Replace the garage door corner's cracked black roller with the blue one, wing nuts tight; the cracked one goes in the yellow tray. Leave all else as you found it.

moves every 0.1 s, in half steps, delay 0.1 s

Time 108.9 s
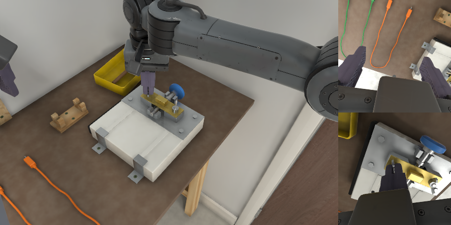C549 R489620370500600500600500498003e560559317 L434575311491599505544500590094e483552236

R502500501500606500500
R502500501500584500500
R502500501500542500500
hold
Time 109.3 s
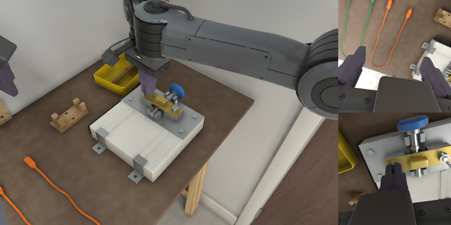C549 R488620370500600500574500433003e556558317 L434575311491599505544500590094e483552236

hold
R502500501500506500537
hold
hold
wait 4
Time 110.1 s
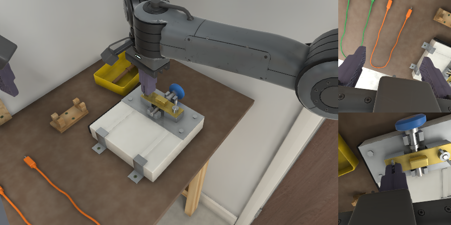C549 R488620370500600500573500432003e556557317 L434575311491599505544500590094e483552236

hold
hold
hold
R500498500
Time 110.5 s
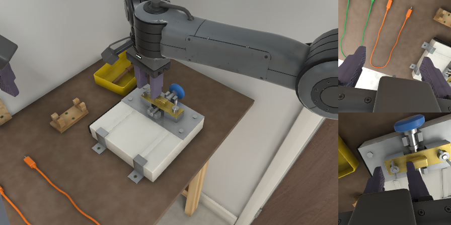C549 R489620371500600500572500430040e556557317 L434575311491599505544500590094e483552236

R500490500
R501478498
R507458496
R515442490
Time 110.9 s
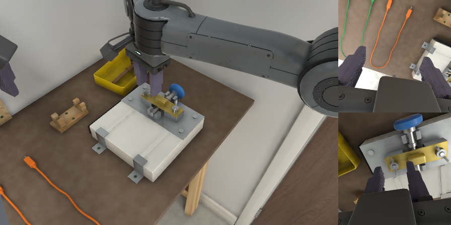C549 R489616370500600501572500430040e557558318 L434575311491599505544500590094e483552236

R528434481e554510524
R537432473
R545434467498500499500
R545438467
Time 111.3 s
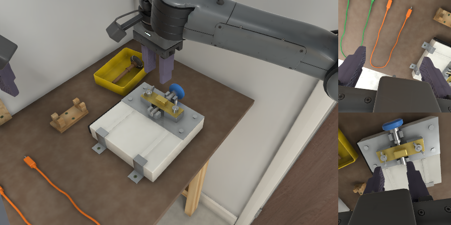C549 R496601366500600501572501430040e568559323 L434575311491599505544500590094e483552236

R537454473
R526472481
R512486489
R503496497
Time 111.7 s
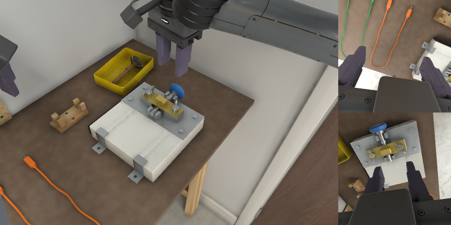C549 R503592360500600500572501430040e579559328 L434575311491599505544500590094e483552236

hold
hold
hold
hold
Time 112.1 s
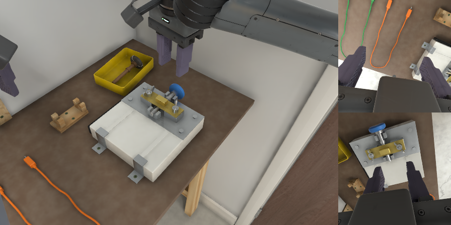C549 R503592360500600500572500430040e580559328 L434575311491599505544500590094e483552236

hold
hold
hold
hold
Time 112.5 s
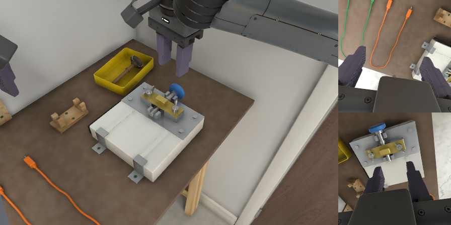C549 R503592360500600500572500430040e579559328 L434575311491599505544500590094e483552236

done
